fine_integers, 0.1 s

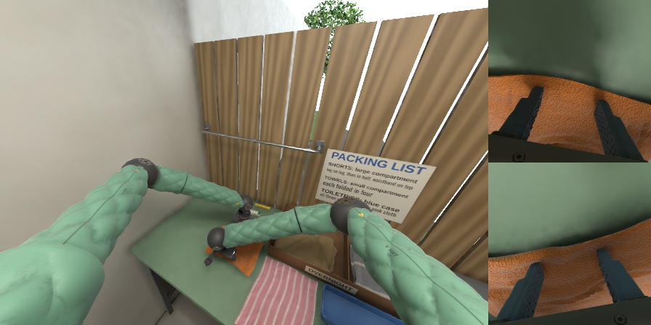R 635 231 23, 29 -8 -95, 25 97 0, 61. L 776 195 25, -14 4 -99, -26 -97 0, 58. Base. Camera 156 28 818, 86 22 -46, 25 -97 0
63481,23126,2339,3590,28125,-614,6061,77649,19451,2540,-30900,4049,2194,5826,0,0,0

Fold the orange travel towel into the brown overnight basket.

63534,23149,1795,3575,28064,-558,6056,77610,19428,1899,-30892,4033,2182,5826,4,-2,1
